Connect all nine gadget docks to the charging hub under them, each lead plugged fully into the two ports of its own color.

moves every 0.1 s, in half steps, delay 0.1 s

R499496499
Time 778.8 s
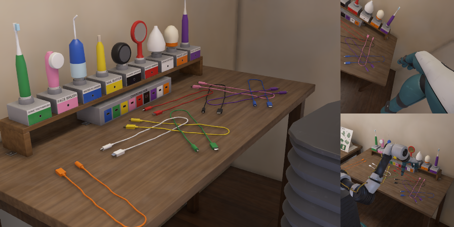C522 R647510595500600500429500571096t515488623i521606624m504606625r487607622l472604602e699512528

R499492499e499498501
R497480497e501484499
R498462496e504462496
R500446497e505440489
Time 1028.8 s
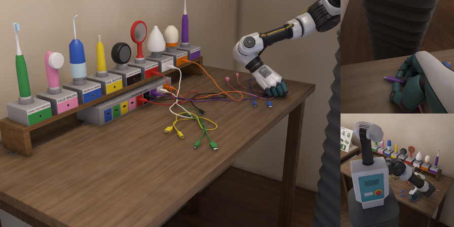C522 R606631623547586519538500408000t518534606i519555608m507543572r490540564l479539557e642558634

Rm500500497l501501498
R500500500m500500497r500500497l501501498
Rm500500497r500500497l500500498
R499498498i500495498m500500497l500500498
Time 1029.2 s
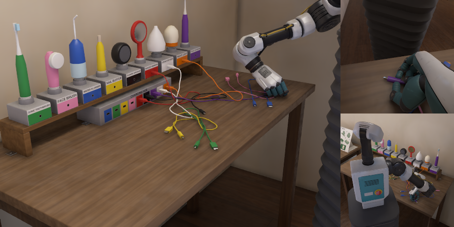C522 R606631623547586520538500408000t518535606i519556608m507543569r490540561l479540555e642558634

Rt500505498i500494497m500500497r500501497l500500498
Rt500506498i501493497m500500497l500501498
Rt501507497i502492496m500501498
Rt501509496i502491496m500501498r499501499l500501499
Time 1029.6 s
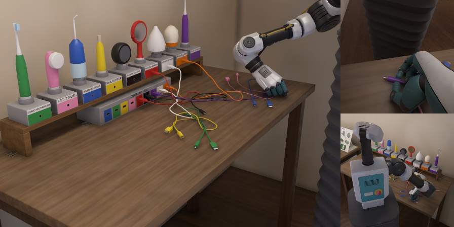C522 R606631623547586520538500408000t518535606i519555608m507543565r490541558l479541552e642558634

Ri502490495r499501499l500501499
Ri501491495m500501499
R502490499t501514493i501487492r500501499
R500472500t502520488i501481487m500500501r500501500
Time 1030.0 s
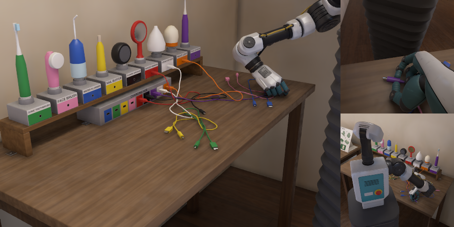C522 R606631623547586520538500408001t518534606i522555608m507545563r490542557l478542551e642558634

R493452498502506499500t502518489i502483488m499500500r500501499
R476434494500518500500t502513493i503487492m500500499r500501499l500500499
R458436490500532500500t501510495i502490494
R440454488499546498500t501512494i502488493
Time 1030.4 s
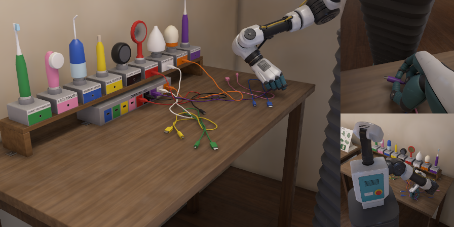C522 R604623623548586518534500406000t518535606i519555608m506545563r490543556l478542551e641550641

R431474487499556498500t501513493i503488492
R427486487500560500500t501510495i501490494
R426488485500562500500
R427488487500562500500t502512493i503488493
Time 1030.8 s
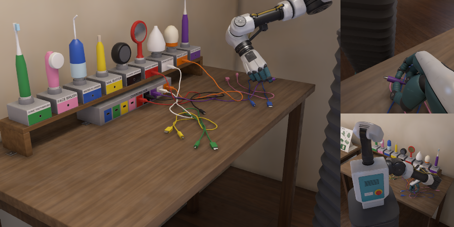C522 R589616619552585497493500400000t517535606i519555608m507545562r490543556l478542550e635543645

R429488486501560502500t502515492i503486491
R429488486501560502500t502517490i503485489
R430488486501560502500t502519489i504483488
R430488486500560500500t502520487i504481486
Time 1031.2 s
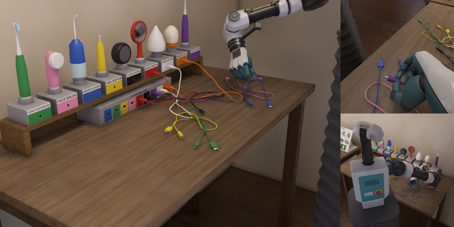C522 R576615616547585478457500410000t518535606i519555608m507545562r490543556l478542550e633541646

R433488487500560500500t502521486i504480485
R430488486501560502500t503521486
R432488485501560502500
R432488483501560502500
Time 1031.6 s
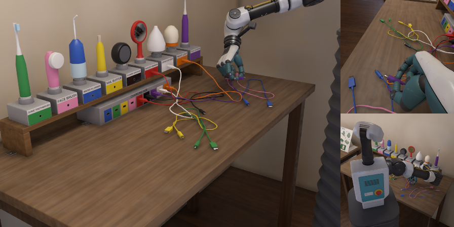C522 R561613613534585461424501435000t518536606i519555608m507545562r490543556l478542550e634537648

R434490484501560502500
R437490485500560500500
R442490488500560500500
R452490492503556501500
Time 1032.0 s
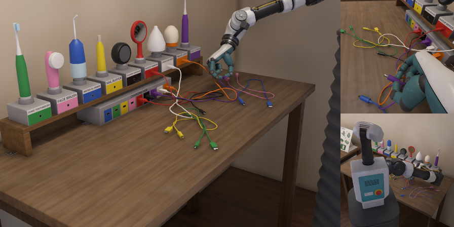C522 R547611610515585450404501472000t518536606i519555608m507545562r490543556l478542550e636537648

R461490498503552501500
R470488505501554502500
R477488513501556502500
R488490519500556500500
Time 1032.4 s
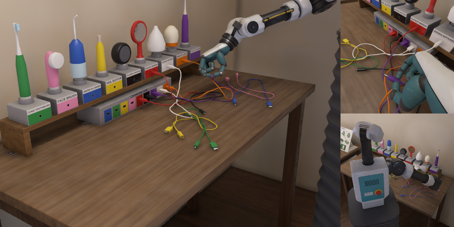C522 R537609611493586449401500515000t518536606i519555608m507545562r490543556l478542550e642546644

R495488526500556500500
R504490535500558500500
R509488541501560502500
R516488548501562502500
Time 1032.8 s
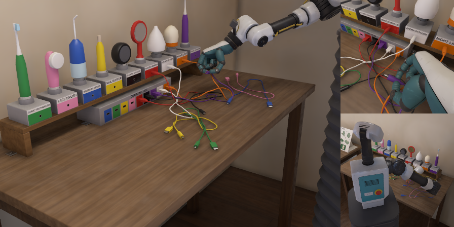C522 R535607616476586454412501547000t518536606i519555608m507545562r490543556l478542550e647549642

R518488549500562500500
R518490549500560500500
R518488549500560500500
R518488549500560500500
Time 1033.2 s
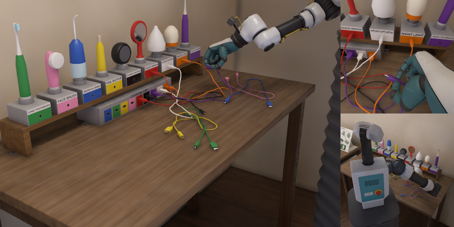C522 R538605627459586468439500579000t518536606i519555608m507545562r490543556l478542550e650549642

R516488549500560500500
R516488549500560500500
R516488548502560499500
R516488548502560499500
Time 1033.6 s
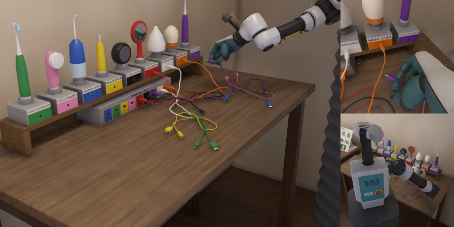C522 R541603638449585487477500597000t518536606i519555608m507545562r490543556l478542550e650553639

R515490546499560498500
R514490548499560498500
R514488548502560499500
R514490548502558499500
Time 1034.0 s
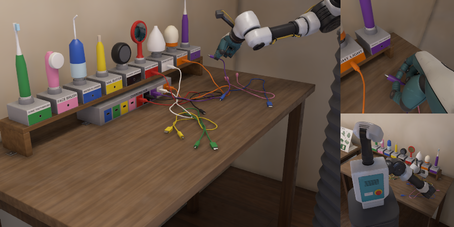C522 R545602649449586509519501598000t518536606i519555608m507545562r490543556l478542550e644559633

R511490547502558499500
R499504549500552500500t502519489i504481487
R485524546500540500500t501516491i503484490
R474532540499522498500t500512494i502488493
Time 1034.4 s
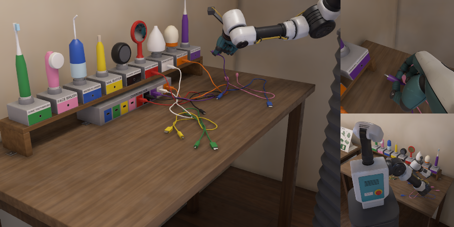C522 R547601660457585529555500583000t518536606i519555608m507545562r490543556l478542550e634563627

R470526528
R477512517502502499500t502515492i503486491
R489504506t502516491i502485490
Rt502511494i501489493
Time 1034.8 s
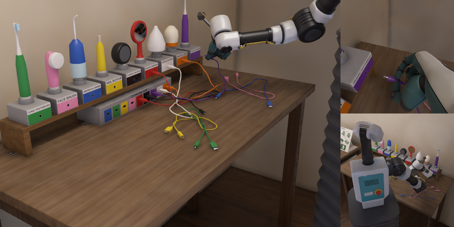C522 R541607668461586533564500577000t517535607i519555609m507545562r490543556l478542550e624565620

hold
hold
Rt501511494
hold
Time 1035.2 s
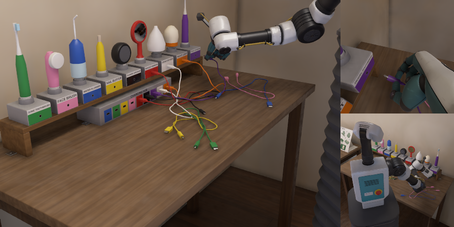C522 R541607668461586533564500577000t518535607i519555609m507545562r490543556l478542550e624565620

hold
R493494503497496497500
R486492509493494494500
R482492513492494490500
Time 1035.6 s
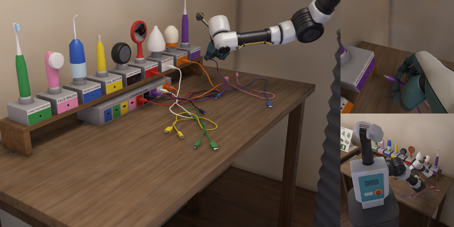C522 R540607668461587531563500578000t518535607i519555609m507545562r490543556l478542550e623564620

R483494513491494488500
R483494511492492490500
R483494511492492490500
R483494513493494492500
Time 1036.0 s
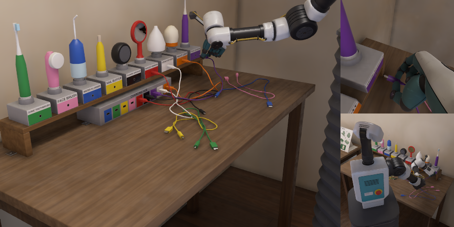C522 R537607671466591524559500581000t518535607i519555609m507545562r490543556l478542550e618562620

R485492510495496493500
R489494506
R493496503
R495496504
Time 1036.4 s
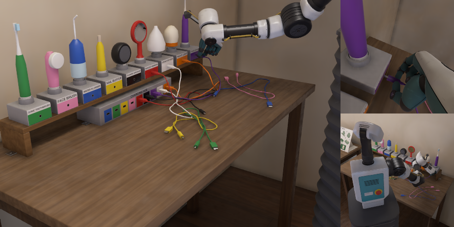C522 R534606673470593520557500582000t518535607i519555609m507545562r490543556l478542550e612560619

R495496504
Rt502513493i502487492l500500501
Rt503515491i503485490m500500501
Rt503517490i503483489
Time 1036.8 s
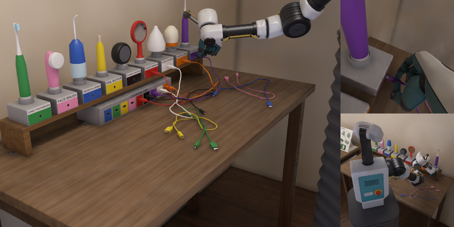C522 R533607673470593520557500582000t517535606i519555609m507545562r490543556l478542551e611559618

Rt504519488i504482487
Rt504521486i505480485
Rt504522486
hold
hold
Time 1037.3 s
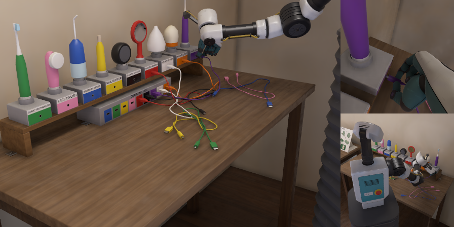C522 R533607673470593521557500582000t517536606i519555609m507545563r490543556l478542551e611559618

R494492502t505525482i506477481
R491492504t505528479i507474477
R486490503t506528478
R484490504i507473476
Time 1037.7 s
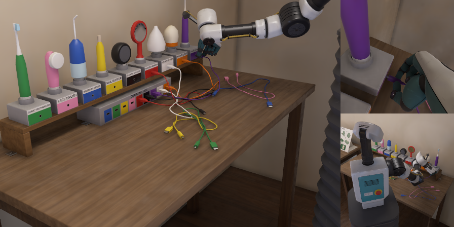C522 R533606674470593520557500582000t517536606i518556609m507545563r490543556l478542551e610559618

R483490506
R481488507
Rt505527479
hold
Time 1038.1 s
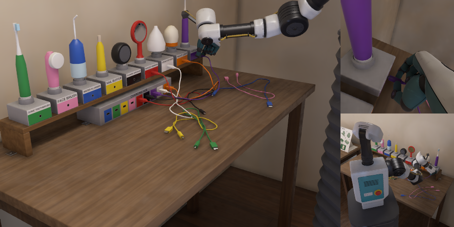C522 R532606674470593520557500582000t517537606i518556609m507545563r490543556l478542551e608558617

hold
hold
R494492500t503515491i504484490
R496492500t501500500i500499500
R497494499500500500500t500498500i500502500
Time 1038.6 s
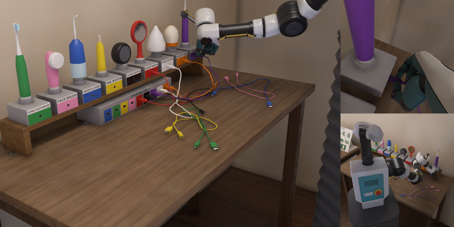C522 R531606674470593521557500582000t516537606i518556609m507545563r490543556l478542551e608558617

R499496498t500496500i499504500
R502498495t500492501i499509499m500499503r500499502l500500501
R508494493t501492501i499508498m500499506r500497503l501498504
R515476490t501497500i500505499r500499505
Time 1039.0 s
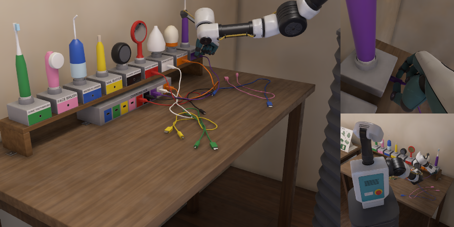C522 R531606674470593520557500582005t516533607i518560609m507545564r490543556l477542551e608558617

R524456485i500500499m500500506r500499503l501498505
R539440473500502500500m500500506r500501505l500500503
R549438460500504500500t500496500i499503500r500499505l500500503
R544466458501510502500t500496500r500499505
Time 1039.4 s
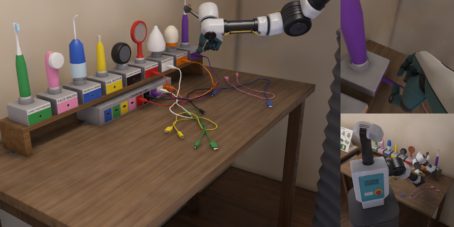C522 R535599671470593521558500582010t517529607i518565608m507544571r490541561l478540556e614558622

R533500464501514504500
R519514476501510502500l501500501
R507506489
hold
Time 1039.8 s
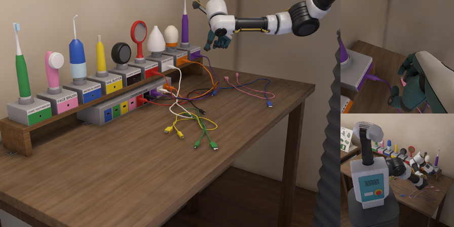C522 R543597665470592524563501578015t517526607i517568608m507544574r490540566l478540558e621560625

Rl500499501
hold
B502501496
B509505484
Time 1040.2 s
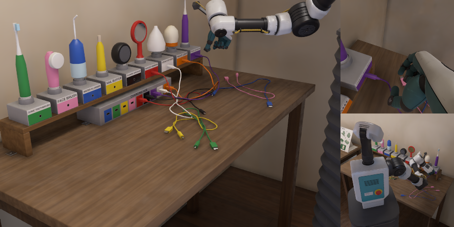C522 R542597665470592524563501577015t517526607i517568608m507544574r490540566l479539559e621560625

B519510467
B529515452
B536518440
B539519434
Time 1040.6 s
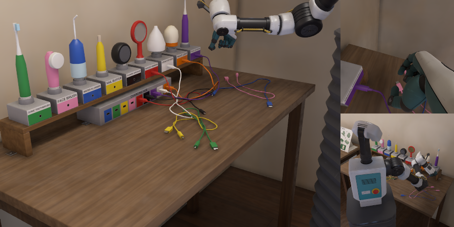C522 R549597670472592526570501572015t517526607i517568608m507544574r490540566l478539560e623560622

B538519435
B536518439
B530515448
B523511460
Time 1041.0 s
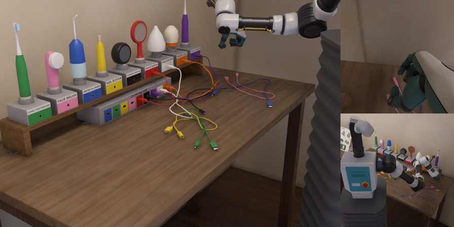C522 R564597678479593531583500555015t517526607i517568608m507544574r490540566l478539560e627560617

B513506477
hold
hold
hold
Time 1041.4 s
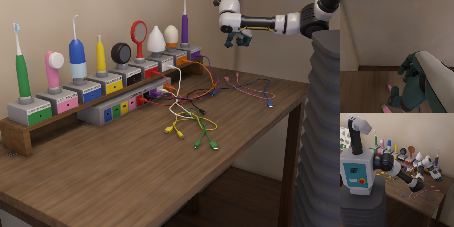C522 R569597681481593533587501550015t517526607i517568608m507544574r490540566l478539560e629560616

hold
hold
hold
hold
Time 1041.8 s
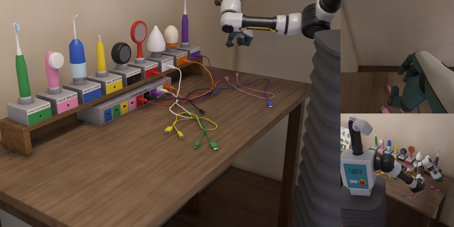C522 R569597681480592533587501550015t517526607i517568608m507544574r490540566l478539560e628560616

hold
hold
hold
hold
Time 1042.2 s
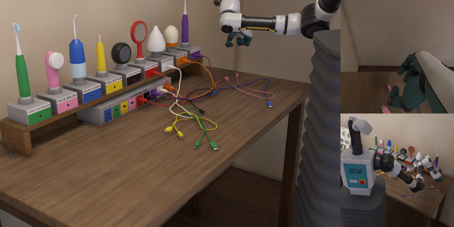C522 R569597681481593533587501550015t517526607i517568608m507544574r490540566l478539560e628560616

R503510482503508500500
R505528463504516502500
R508548442505524503500
R510556433507528502500
